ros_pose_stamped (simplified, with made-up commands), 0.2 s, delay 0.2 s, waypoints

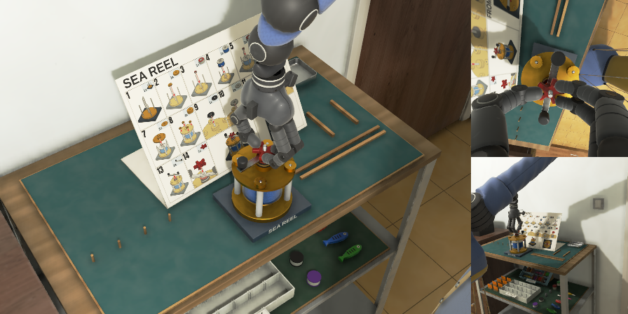R 621 -45 172, 0 0 -100, -100 -5 0, 20, tips 0 -23 158, 15 18 159, -15 21 160. Base. Camera 54 594 1039, 49 -49 -72, -70 -72 1
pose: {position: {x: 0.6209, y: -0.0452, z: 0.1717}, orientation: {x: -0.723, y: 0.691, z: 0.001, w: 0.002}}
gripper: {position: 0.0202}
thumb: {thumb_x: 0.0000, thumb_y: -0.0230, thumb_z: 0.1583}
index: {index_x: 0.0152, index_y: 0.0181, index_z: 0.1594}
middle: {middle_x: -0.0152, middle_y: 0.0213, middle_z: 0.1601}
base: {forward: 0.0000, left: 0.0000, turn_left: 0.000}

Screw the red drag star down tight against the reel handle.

pose: {position: {x: 0.6213, y: -0.0455, z: 0.1824}, orientation: {x: -0.720, y: 0.694, z: 0.001, w: 0.001}}
gripper: {position: 0.0307}
thumb: {thumb_x: 0.0000, thumb_y: -0.0290, thumb_z: 0.1585}
index: {index_x: 0.0152, index_y: 0.0242, index_z: 0.1596}
middle: {middle_x: -0.0152, middle_y: 0.0268, middle_z: 0.1604}
base: {forward: 0.0000, left: -0.0001, turn_left: -0.001}
